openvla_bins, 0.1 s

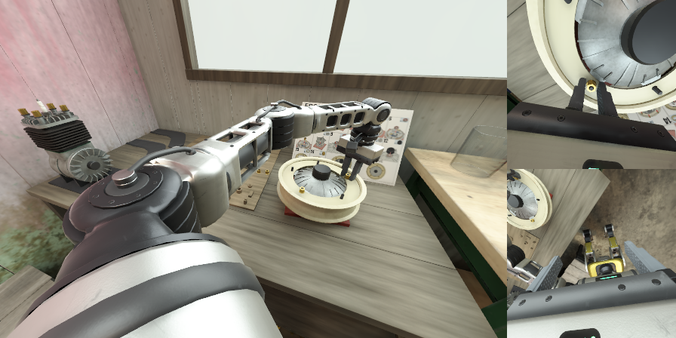R 246 -80 49, 0 82 57, 51 49 -71, 110. L 319 19 571, 0 83 56, -52 -48 71, 21. Base. Head 60 35. Camera 450, 0 -82 -57

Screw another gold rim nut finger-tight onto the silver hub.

128 128 128 128 128 128 255 128 128 128 128 122 124 65 128 128 128 128 128
